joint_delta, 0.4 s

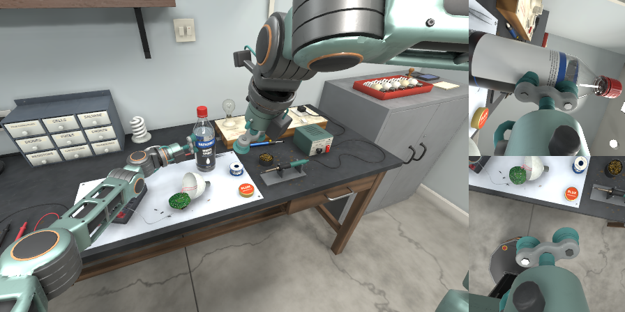R joints 163 32 60 114 67 -37 145, 454 -182 325, 39 7 -92, 42 -90 11, 40. L joints 82 -1 81 32 -15 -39 5, 773 -123 138, 30 -95 1, 0 1 100, 0. Torso joints 495. Camera 133 -30 550, 75 -28 -59, -35 -94 0

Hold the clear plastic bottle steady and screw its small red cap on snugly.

R500501500501500500500500 L483489501477493488492500
